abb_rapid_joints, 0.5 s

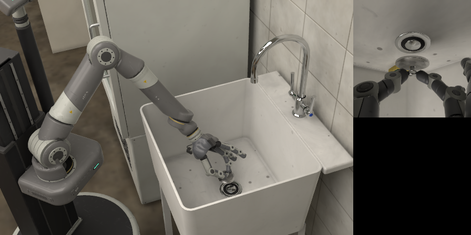R joints -67 40 -24 113 -86 24 39, 592 335 642, 69 -8 -72, 15 99 4, 14, tips 0 -19 175, 30 97 176, 0 18 177, -30 97 176. Torso joints 492. Camera 1092 -854 2045, -38 65 -65, 89 45 -7
MoveAbsJ [-66.7,39.6,-24.5,113.4,-86.4,24.1,39.4], vmax, fine, tool0;
g_MoveTo 13.6;
Set_thumb [0.0,-19.3,175.3];
Set_index [30.3,96.9,175.8];
Set_middle [0.0,17.6,177.1];
Set_ring [-30.3,96.9,175.8];
Set_torso [491.9];

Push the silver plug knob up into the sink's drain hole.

MoveAbsJ [-65.9,43.7,-24.4,110.7,-86.3,23.8,43.3], vmax, fine, tool0;
g_MoveTo 0.0;
Set_thumb [0.0,-0.3,167.0];
Set_index [30.3,96.5,176.0];
Set_middle [0.0,-11.1,163.6];
Set_ring [-30.3,96.5,176.0];
